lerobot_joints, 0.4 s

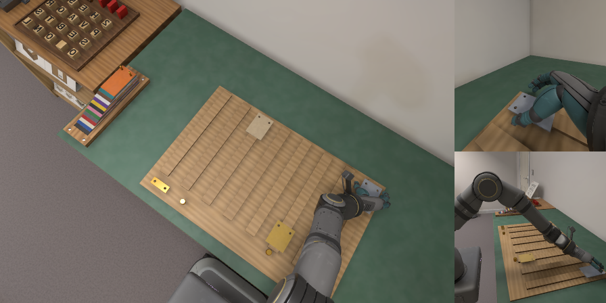R joints 0 41 -2 96 74 -34 6, 654 -108 896, 72 4 -69, 15 -98 10, 66, tips 12 0 105, 18 78 105, 4 79 106. Torso joints 512. Base. Camera 247 151 1702, 30 17 -94, 58 -82 4
{"j1.pos": 0.2, "j2.pos": 41.0, "j3.pos": -2.0, "j4.pos": 95.6, "j5.pos": 74.4, "j6.pos": -33.5, "j7.pos": 6.4, "grip.pos": 82, "thumb_x.pos": 12.5, "thumb_y.pos": -0.1, "thumb_z.pos": 104.7, "index_x.pos": 18.2, "index_y.pos": 78.4, "index_z.pos": 105.1, "middle_x.pos": 3.6, "middle_y.pos": 78.8, "middle_z.pos": 105.6, "t1.pos": 511.9, "forward.pos": 0.0, "left.pos": 0.0, "turn_left.pos": 0.0}

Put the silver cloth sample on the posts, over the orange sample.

{"j1.pos": 0.7, "j2.pos": 41.6, "j3.pos": -2.3, "j4.pos": 95.6, "j5.pos": 72.9, "j6.pos": -33.0, "j7.pos": 7.7, "grip.pos": 81, "thumb_x.pos": 12.5, "thumb_y.pos": -0.3, "thumb_z.pos": 104.6, "index_x.pos": 18.1, "index_y.pos": 78.4, "index_z.pos": 105.1, "middle_x.pos": 3.6, "middle_y.pos": 78.6, "middle_z.pos": 105.6, "t1.pos": 511.9, "forward.pos": 0.0, "left.pos": 0.1, "turn_left.pos": 0.0}
